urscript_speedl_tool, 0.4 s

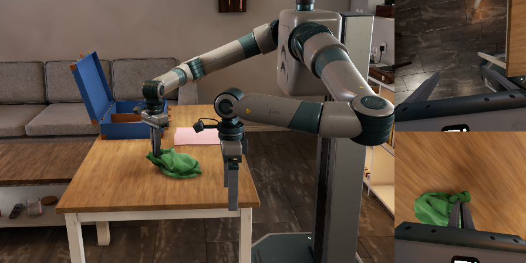R -180 630 1632, -1 100 0, -62 0 79, 5. L 79 545 1084, 0 100 0, -2 0 100, 128. Base. Camera 701, -1 32 95, 100 2 0

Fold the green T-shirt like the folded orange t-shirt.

speedl(in_tool([-0.001, -0.001, -0.025, 0.00, 0.00, 0.00]), a=5) # right
rq_move(247) # right
speedl(in_tool([0.000, 0.000, 0.000, 0.00, 0.00, 0.00]), a=5) # left
rq_move(0) # left
set_base([0.000, 0.000, 0.000])
